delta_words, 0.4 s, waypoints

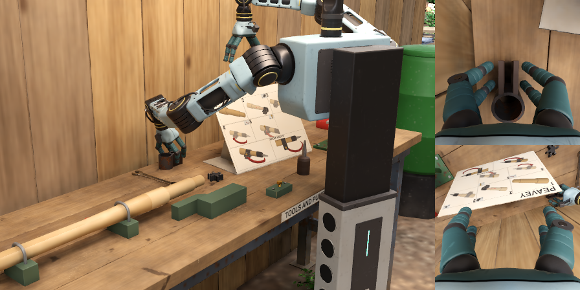R 98 292 2051, 0 100 0, -87 0 -50, 112, tips 19 -66 131, 19 66 131, -19 66 131, -19 -66 131. L -161 645 1948, 24 93 28, 76 0 -65, 44, tips 19 30 131, 19 -30 131, -19 -30 131, -19 31 131. Base. Camera 681, 0 30 96, 100 0 0

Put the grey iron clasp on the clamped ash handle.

R up 1 near 1 tipaway 0 L up 1 tipaway 0 close 33t500488498i500514498m500514498r500486498 B501500500
